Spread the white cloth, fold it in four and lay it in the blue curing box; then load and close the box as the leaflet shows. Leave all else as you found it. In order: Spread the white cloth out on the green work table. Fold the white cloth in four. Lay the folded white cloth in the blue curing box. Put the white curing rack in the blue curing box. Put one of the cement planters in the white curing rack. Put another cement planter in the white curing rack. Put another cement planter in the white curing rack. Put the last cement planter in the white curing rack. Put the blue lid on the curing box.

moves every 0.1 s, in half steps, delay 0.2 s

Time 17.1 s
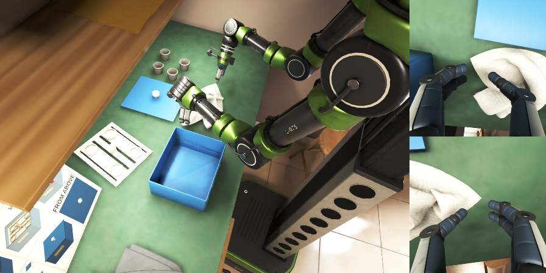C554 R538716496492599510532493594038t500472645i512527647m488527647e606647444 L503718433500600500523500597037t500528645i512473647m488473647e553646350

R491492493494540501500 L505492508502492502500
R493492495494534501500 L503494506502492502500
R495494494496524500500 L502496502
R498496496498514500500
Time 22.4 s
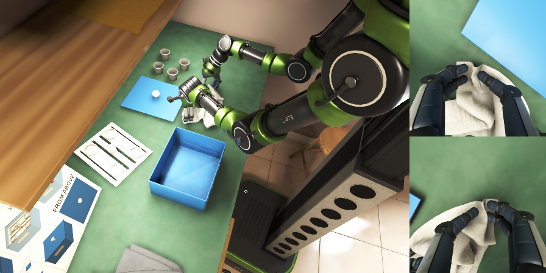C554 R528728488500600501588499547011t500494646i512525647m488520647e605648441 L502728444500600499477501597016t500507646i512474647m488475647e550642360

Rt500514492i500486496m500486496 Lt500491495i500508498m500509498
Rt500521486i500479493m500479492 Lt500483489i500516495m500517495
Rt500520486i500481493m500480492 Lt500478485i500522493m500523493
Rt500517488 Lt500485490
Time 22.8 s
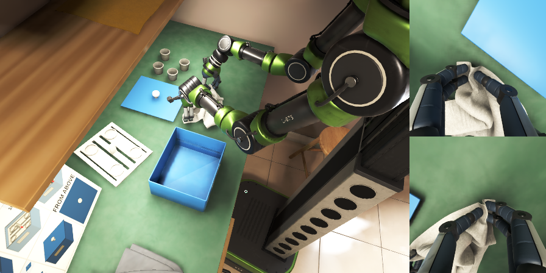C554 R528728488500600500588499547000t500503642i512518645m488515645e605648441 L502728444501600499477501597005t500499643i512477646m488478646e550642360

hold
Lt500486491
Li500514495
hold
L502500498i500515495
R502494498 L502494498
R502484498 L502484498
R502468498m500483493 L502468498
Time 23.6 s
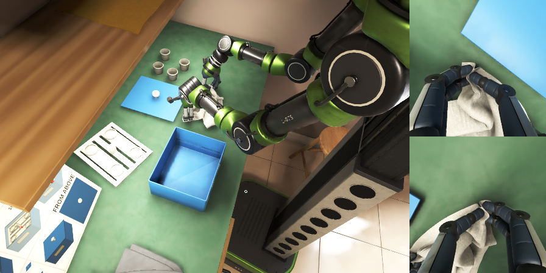C554 R528728488500600500588500547000t500503642i512517645m488514645e605648441 L502728444501600499477501597000t500494640i512483644m488484645e550643359

R502456498 L502456498t500485490m500515494
R502456498 L502458498
R502466498 L502466498
hold
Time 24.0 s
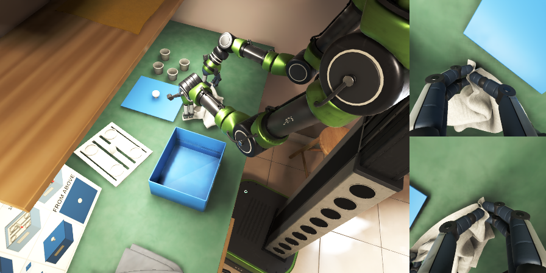C554 R528723488500600500588500547000t500503642i512516645m488513645e606648440 L502723444501600500477500597000t500494640i512483645m488484645e552644358

R500492498
hold
hold
R502498498
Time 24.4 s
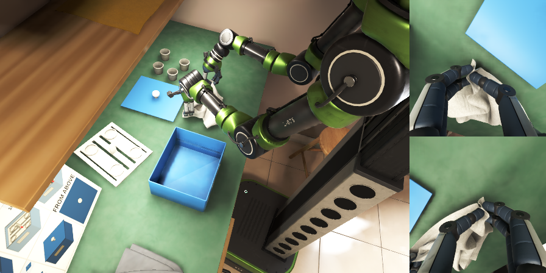C554 R528720488500600500588500547000t500503642i512516645m488513645e607648439 L502720444501600500477501597000t500494640i512483645m488484645e552644357

hold
R506488495500500502500 L508488495500500502500
R513472494501500506500 L515472492502504504500
R525446489501498512500 L529444487503508506500
R536418484504496520500 L542416481505512508500
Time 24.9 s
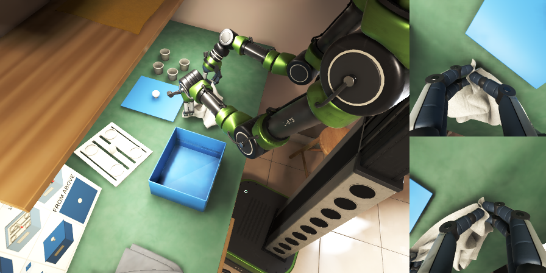C554 R528720488500600500588500547000t500503642i512516645m488513645e607648439 L502720444500600500477501597000t500494640i512483645m488484645e553644356

R544396479507494523500 L554396478505514510500
R550388478507494525500 L560388475505516510500
R550386478505494526500 L562386475503516510500
R548386481503494526500 L560386475503518510500
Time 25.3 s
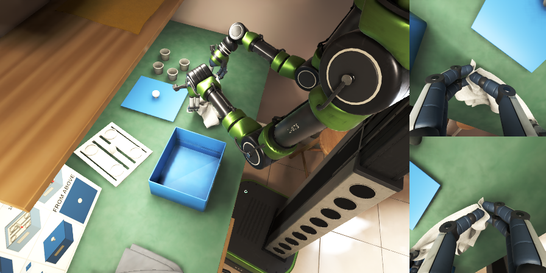C554 R533707486490599502587508548000t500503642i512516645m488513645e616650432 L508707442496600502483497599000t500494640i512483645m488484645e559647349

R548388481501494524500 L560388475503518510500
R550392480499496524500 L561392473503518512500
R554398478497496525500 L565398473503516512500
R560404475497496525500 L571404472501516512500
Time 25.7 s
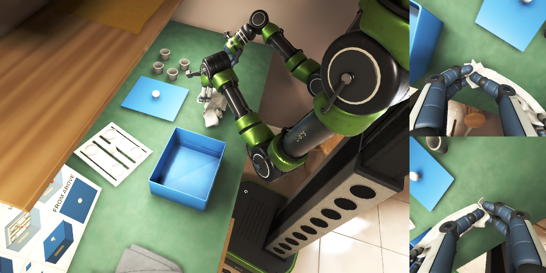C554 R541687483474596504583520552000t500503642i512516645m488514645e625651424 L519687438490599506494494600000t500494640i512483645m488484645e564649341

R564412475494496523500 L575412470501516512500
R567420472494498523500 L579418469501518512500
R569428472492500523500 L583428467501518510500
R573434470493500525500 L587434464501518510500
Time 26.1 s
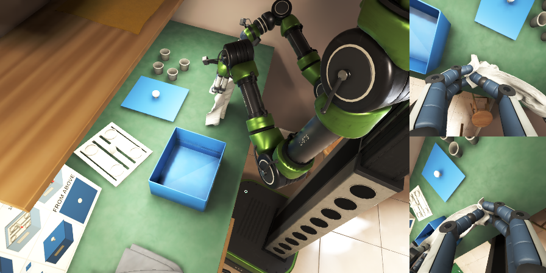C554 R551670479460591502578533553000t500503642i512516645m488514645e629650416 L531670433483598509504492600000t500494640i512483645m488484645e568650337

R577438469493502525500 L589438464501516512500
R577442469495506525500 L590440462501516512500
R579444469497510526500 L591440464501516512500
R577444467501516528500 L591442464501518512500
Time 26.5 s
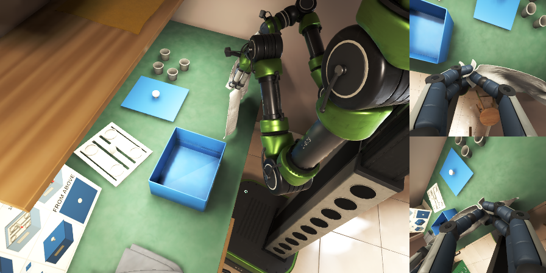C554 R563657474446584498572547551000t500503642i512516645m488514645e629649406 L545657427477597512516491598000t500494640i512484645m488484645e571651332

R567450470501520524500 L577448467501516512500
R550462476496522519500 L559460473499512508500
R530476485495518513500 L538476484498506504500
L519488494
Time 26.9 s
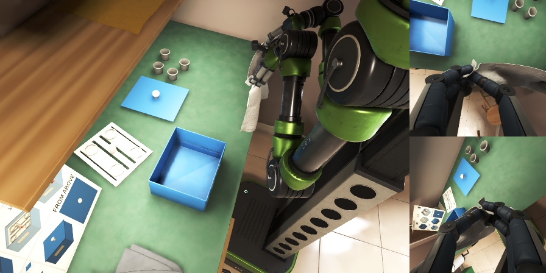C554 R576647469433574503567559545000t500504642i512516645m488514645e622645394 L561647421470594516527492596000t500494640i512484645m488484645e572651329

R506498499498504502500
R502500500
R502500500
hold
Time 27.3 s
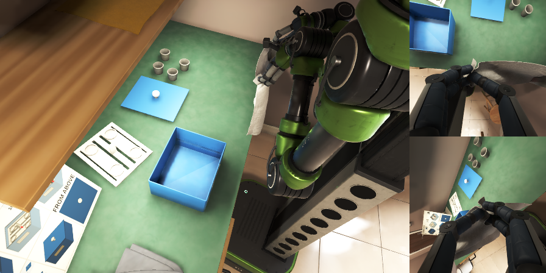C554 R580644467429570507567563538000t500504641i512516644m488514645e617643389 L565644419469594516529493595000t500494640i512484645m488484645e572651330

hold
hold
hold
hold
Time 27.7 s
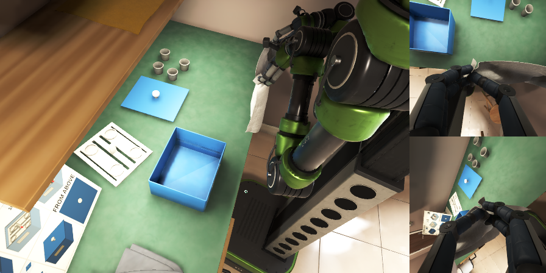C554 R580644467429570507567564538000t500504641i512516644m488514645e617644390 L565644420469594516529493595000t500494640i512484645m488484645e572651330

hold
hold
hold
hold
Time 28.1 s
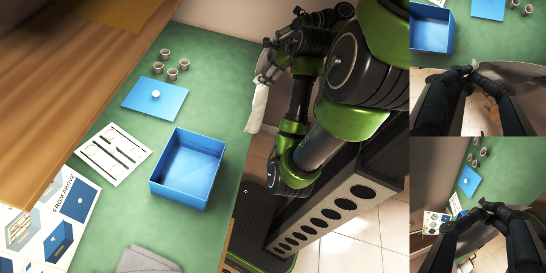C554 R580644467429571507567563538000t500504641i512516644m488514645e617644390 L565644420469594516529493595000t500494640i512484645m488484645e572651330

hold
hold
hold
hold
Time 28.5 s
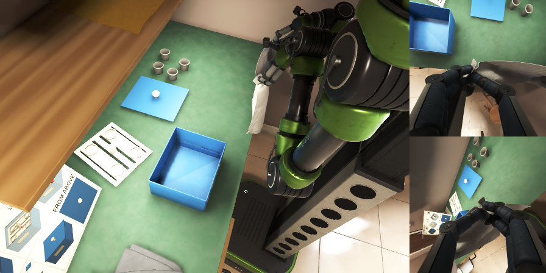C554 R580644467429571507567563538000t500504641i512516644m488514645e617644390 L565644420469594516529493595000t500494640i512484645m488484645e572651330

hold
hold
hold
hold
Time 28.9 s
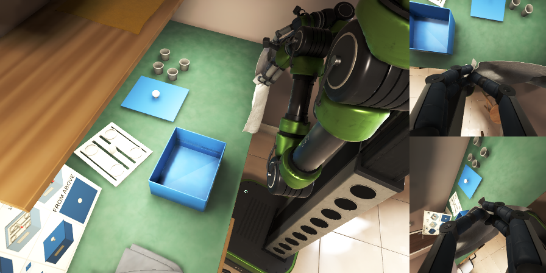C554 R580644467429571507567563538000t500504641i512516644m488514645e617644390 L565644420469594516529493595000t500494640i512484645m488484645e572651330

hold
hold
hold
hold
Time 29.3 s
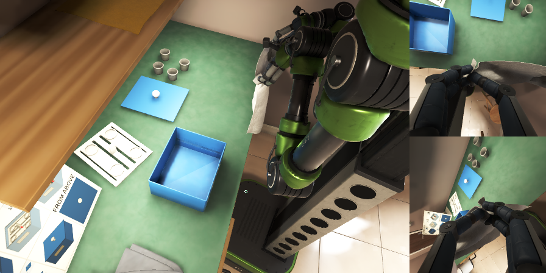C554 R580644467429571507567563538000t500504641i512516644m488514645e617644390 L565644420469594516529493595000t500494640i512484645m488484645e572651330

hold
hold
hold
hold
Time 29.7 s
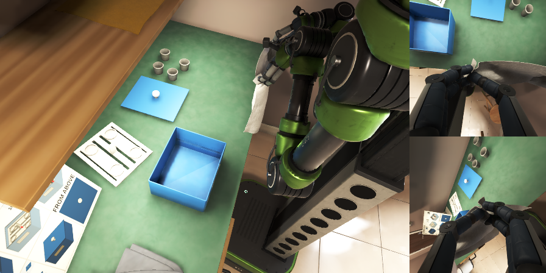C554 R580644467429571507567563538000t500504641i512516644m488514645e617644390 L565644420469594516529493595000t500494640i512484645m488484645e572651330

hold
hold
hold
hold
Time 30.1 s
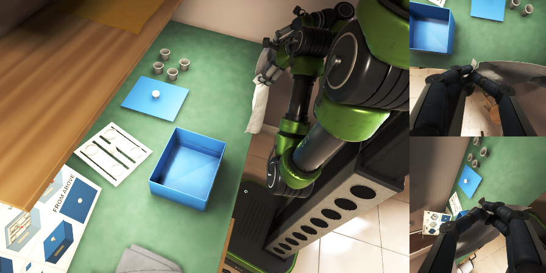C554 R580644467429571507567563538000t500504641i512516644m488514645e617644390 L565644420469594516529493595000t500494640i512484645m488484645e572651330

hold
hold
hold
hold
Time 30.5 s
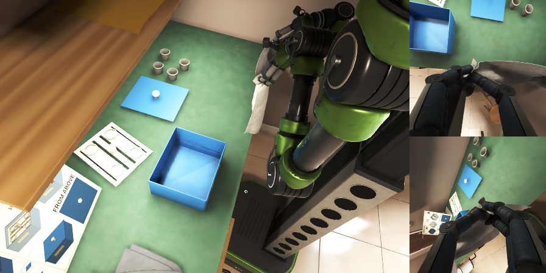C554 R580644467429571507567563538000t500504641i512516644m488514645e617644390 L565644420469594516529493595000t500494640i512484645m488484645e572651330

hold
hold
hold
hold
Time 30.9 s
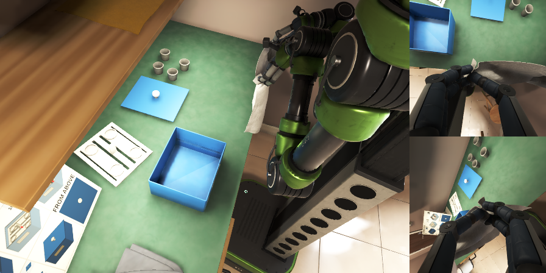C554 R580644467429571507567563538000t500504641i512516644m488514645e617644390 L565644420469594516529493595000t500494640i512484645m488484645e572651330

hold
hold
R506518499491502495500 L505518493504502500500
R510538501483504488500 L509540491510504497500
R510568503476502479500 L509570487515504492500
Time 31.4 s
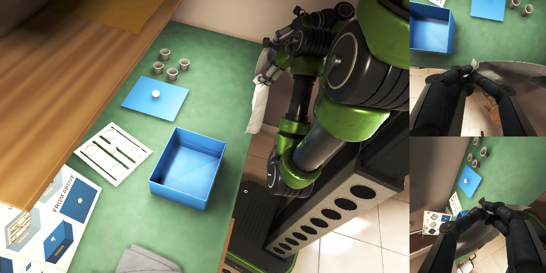C554 R580644467429571507567563538000t500504641i512516644m488514645e617644390 L565644420469594516529493595000t500494640i512484645m488484645e572651330

R505586506473496473500 L503590488517504490500
R483590512478486468500 L481594494515504490500
R458584519484478468500 L456588505509502493500
R436576525495472470500 L435580515504502496500
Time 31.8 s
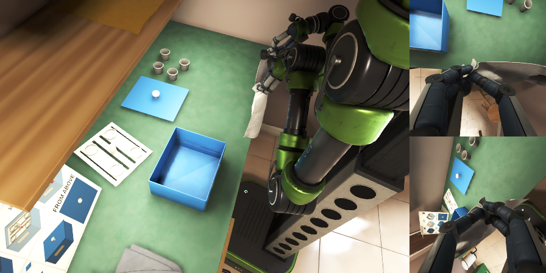C554 R581655468437578498574560530000t500504641i512516644m488513645e619645392 L566654418473593523531485594000t500494640i512484645m488484645e571650316

R422574527503468472500 L424576522500500496500
R416574527512466477500 L418578525495500494500
R412578526516464480500 L414580526495500494500
R412582524518462484500 L412584526493500493500
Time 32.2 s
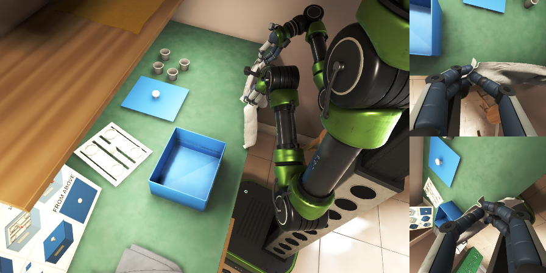C554 R572670471455588484579548538000t500503642i512516644m488513645e627648404 L557669420477594527531481593000t500494640i512484645m488484645e574649308

R410586524519462486500 L412586524491500493500
R412586524519462486500 L412586526489500493500
R412586524519462488500 L414586526489500493500
R414582524519462488500 L414584526489500493500
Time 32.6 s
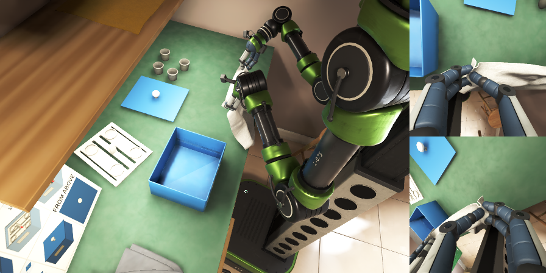C554 R557684476469594484573534560000t500503642i512516644m488513645e626651419 L542684425481596523530484594000t500494640i512484645m488484645e576650316

R414580524517464488500 L416582523489500493500
R414576524515468488500 L416578523487500491500
R416574521513470489500 L418576523487500491500
R416572521513470489500 L416572523485498492500
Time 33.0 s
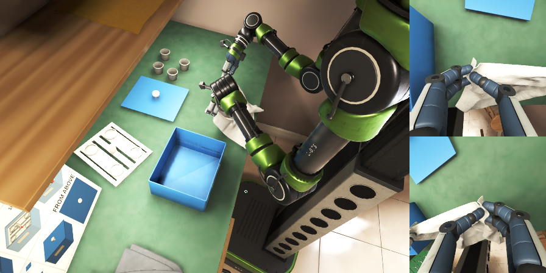C554 R542700480480597489559521578000t500503642i512516644m488513645e617650433 L526700430486598516530489595000t500494640i512484645m488484645e571651329

R418570521511472489500 L418570523485498492500
R422566521511474489500 L422566523487500491500
R429562516509476491500 L432564522489500491500
R446554506509480491500 L450556520491500491500
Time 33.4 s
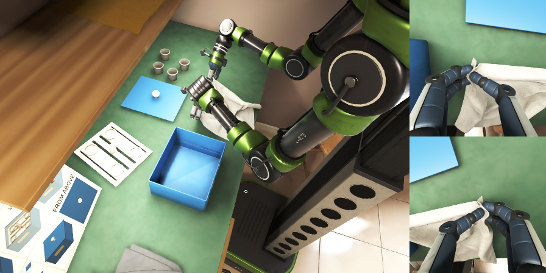C554 R527714485490599493544511589000t500503642i512516644m488513645e602646445 L512713434492599507529496596000t500494640i512484645m488484645e561649343

R463548496509484491500t500516489 L468548518495500492500t500486491
R477540492507488493500t500505495i500492497m500491496 L481538514497500494500t500497497i500508497m500509497
R485530496505492493500t500484502i500504501m500505500 L489530507499500494500t500518503i500497500m500497500
R494518505504496496500t500471504i500512502m500515501 L490518497t500533505i500488502m500488502
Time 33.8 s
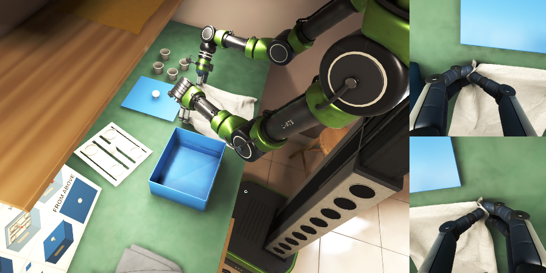C554 R516724487497600497533504594000t500503642i512516644m488513645e587639454 L501724438497600501529500596000t500494640i512484645m488484645e550644356

R499506512t500467504i500515502m500517502 L491508487t500534505i500486502m500485502
R504500518502498500500t500479502i500510501m500512501 L492502479t500521502m500489501
R506502519t500487501i500508502m500505501 L493502477t500512501i500496501m500492501
R506502521t500492500i500506501 L493504477t500508500m500494501
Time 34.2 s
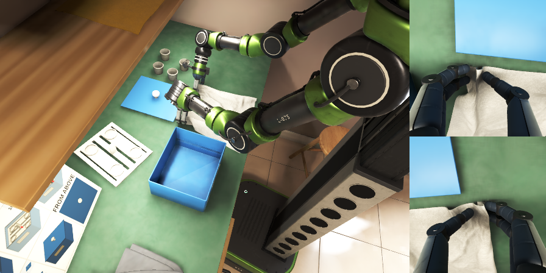C554 R514728488500600500529500596027t500480645i512523645m488524646e581634457 L499728439500600500529500596027t500521645i512475646m488477646e545641359

R506502521i500506501 L493504477t500505500m500494501
R507502523t500498500i500506501 L493504475t500502500i500499500
R506500521t500503500i500499501m500498500 L493502475t500497500i500502500m500500501
R506492519t500511499i500494500m500494499 L493494475t500490499i500506499m500506500
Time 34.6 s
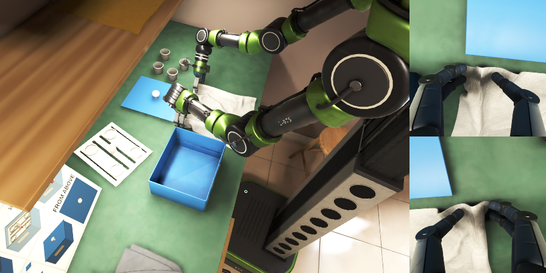C554 R515728492500600500529500596045t500466645i512528646m488528646e579632460 L498728435500600501529499596044t500534645i512473646m488472646e546642357

R506482515t500517496i500490498m500490497 L496484478t500484496i500510497m500510498
R505460508t500514497i500491498m500490498 L505462487t500485496i500510497m500510497
R503444494t500507499m500494499 L520444498t500492498i500507498m500507498
R499446476498500500500t500499501i500501501m500501501 L553446504502500500500t500500501i500500501m500500501
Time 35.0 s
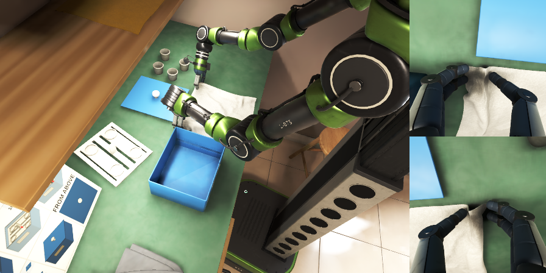C554 R515728495500600500529500596030t500475644i512522645m488522645e579631462 L496728432500600500529500596031t500526644i512478645m488477646e547643354

R497460458t500491503i500508502m500509502 L583460509t500509503i500491502m500492502
R494476448t500488503i500513502m500513502 L610478512t500513504i500487503m500487503
R491486441t500490502m500511501 L623488517502500498500i500489502
R489490439 L631492520504500498500t500506501i500493501
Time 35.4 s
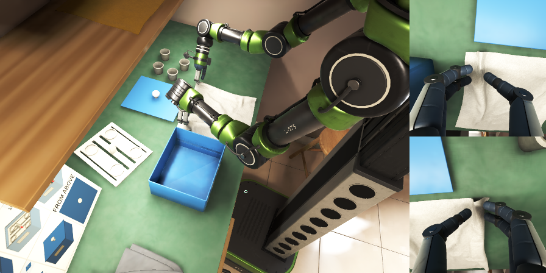C554 R515719493500600499529501596024t500479644i512520645m488520645e584636458 L504719432500600501529499596023t500521643i512481645m488480645e553646350

R491492437 L635494519
R491492437498500500500 L635492519504500498500
R491494437 L635492517504500498500
R491492437 L635492517504500498500
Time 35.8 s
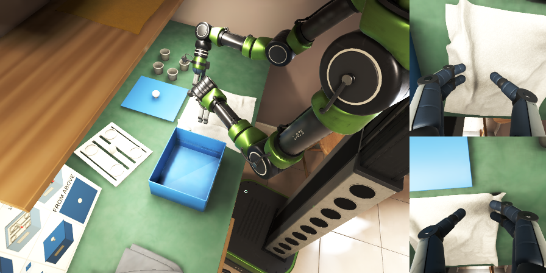C554 R513717482500600499529501596044t500469646i512530646m488530646e587639451 L526717436501600502529498596044t500531646i512470647m488470647e563649343

R491492437498500500500 L635494519504500498500
R491492437 L633494520506500497500
R491494441 L629494518
R493494451498500500500 L606494514506502497500
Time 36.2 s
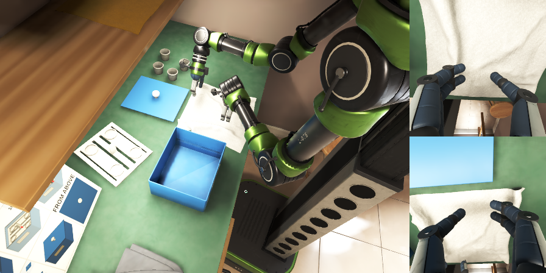C554 R511716471500600498529501596044t500469646i512530646m488530646e589642446 L550716439501600504529496596045t500532646i512470647m488470647e568650338

R496496464 L579496509506502497500
R498496478498500500500 L545496505
R499498490 L520498500502500498500
R500498496
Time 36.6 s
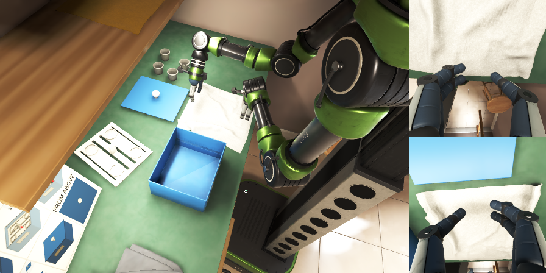C554 R510715462500600497529502596044t500469646i512530646m488530646e590643442 L569715442502600507529493595045t500532646i512470647m488470647e571650336

hold
hold
R509500509 L483500494t500491500i500509500m500509500
R517502522 L462502486498500500500t500488500i500512500m500513500
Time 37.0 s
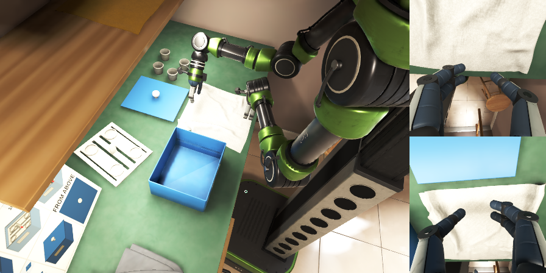C554 R510715461500600497529503596044t500469646i512530646m488530646e590643442 L571715443503600508529492595045t500532646i512470647m488470647e571650336

R529504543 L429506476t500488500i500512500m500513500
R539506560 L404508466496500502500t500496499i500503499m500504499
R546508571502500500500 L385508460496500502500t500488496i500509497m500509497
R548510575 L381508457494500503500t500497499i500502499m500503499
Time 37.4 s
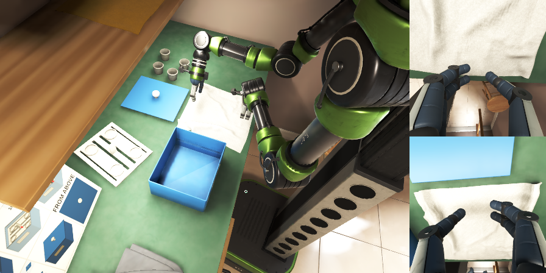C554 R512716465500600497529503596044t500469646i512530646m488530646e591643443 L565716441503600507529492595024t500521646i512480647m488481647e571650335

R550510575504498500500 L378508455t500490496i500508498m500509497
R548508575 L379510457494500503500t500502502i500500501m500499501
R548506575 L379510457t500498500i500502500m500502500
R548508573502500500500 L381510459494500505500t500491497i500507498m500508498
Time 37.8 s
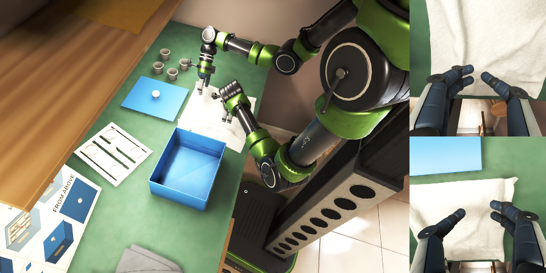C554 R520718478500600498529502596044t500469646i512530646m488530646e594643447 L545717434503600504529495596010t500513643i512485645m488487645e569650335

R546512567 L389512460t500500501i500500501m500500501
R541516560502500500500 L402516465496500502500t500506503i500497502m500495502
R529522545 L426524472496500502500
R519530530 L452530481
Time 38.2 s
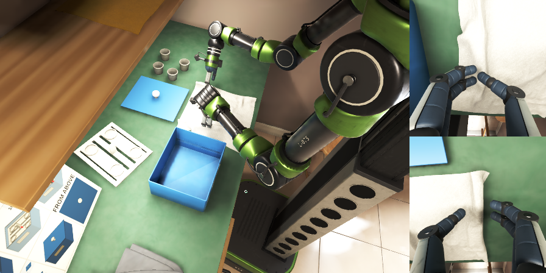C554 R528719491500600498528502596044t500469646i512530646m488530646e595642452 L523719427501600502529498596000t500508642i512490644m488492644e565650338

R512538515502500500500 L475538489
R507540505 L489540493
R502530500 L498530496
R502516500 L500516496
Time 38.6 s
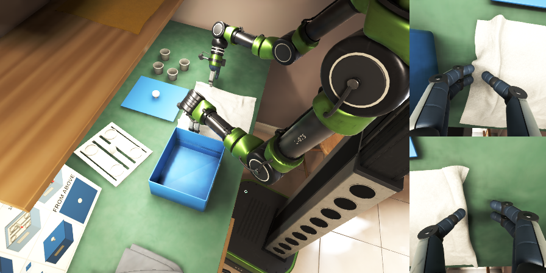C554 R532725498500600499528501596044t500469646i512530646m488530646e594640456 L513725423501600500529500596013t500516646i512485647m488485647e561649341

R503504506 L499506488
R503504512 L496506482
R504504518 L493506477498502500500
R504502520 L491504473
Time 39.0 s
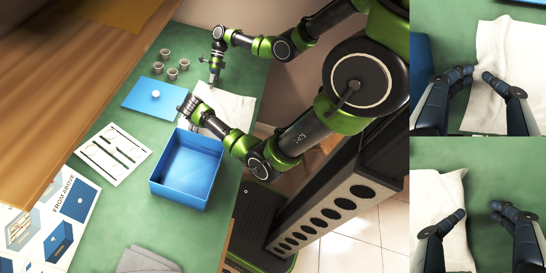C554 R533728499499600499528501596045t500468645i512530646m488530646e592639458 L512728423500600501529499596014t500517646i512485647m488485647e560649342

R504488516 L493490475496502500500t500497499
R503472512t500504500 L498474480
R500452500 L507452491496500500500
R494440487t500501500 L520442502t500504500i500495500m500496500
